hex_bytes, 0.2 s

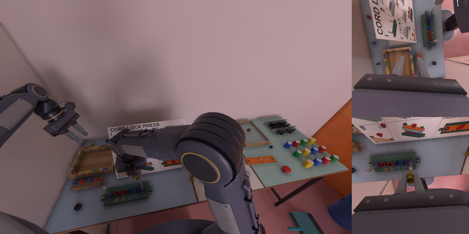R -173 554 267, 0 100 -1, 98 0 18, 17. L -418 430 376, 34 94 -1, -3 0 -100, 31. Base. Camera 735, 0 64 77, 100 0 0

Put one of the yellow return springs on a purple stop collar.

7FC7FD863800800800FF4800800800800800800B6B800800800
